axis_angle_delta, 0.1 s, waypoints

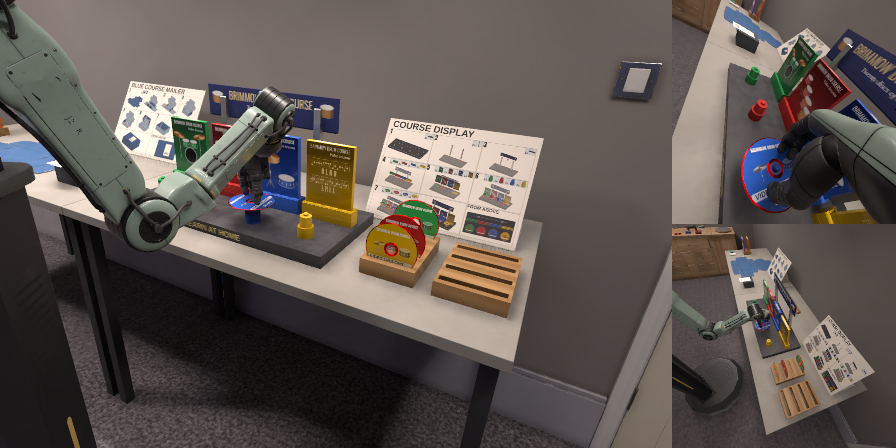R 519 -252 105, 0 1 -100, 92 40 1, 48, tips 19 23 149, 30 89 150, 8 90 150, -13 49 80. Base. Camera -493 -425 485, 91 -4 -41, -2 -100 4

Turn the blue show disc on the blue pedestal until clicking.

position: 0.0 0.0 -1.4; rotation: -0.66 0.38 0.65 1.0; gripper: 4.8; thumb: 0.0 0.0 0.0; middle: 0.0 -0.1 0.0; ring: 0.0 0.0 0.0
base: 0.0 0.0 0.0
